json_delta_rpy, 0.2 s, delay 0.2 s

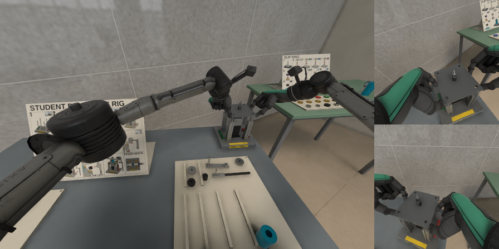R 724 -232 931, -8 56 -82, 98 18 2, 21, tips 15 21 124, 15 72 125, 6 43 74, -10 41 66, -21 39 59. L 703 -111 933, 9 -40 -91, -98 -20 -1, 22, tips 13 -22 124, 15 -73 125, 6 -44 74, -10 -40 66, -21 -39 60. Base. Head 6 21. Camera 204 10 1209, 81 10 -57, 10 -99 -3

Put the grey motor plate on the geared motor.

{"right": {"position": {"x": 0.2, "y": 0.0, "z": -7.6}, "grip": 0.21, "thumb": {"thumb_x": -1.2, "thumb_y": -0.3, "thumb_z": -0.1}}, "left": {"position": {"x": -0.5, "y": -0.5, "z": -6.6}, "grip": 0.07}}
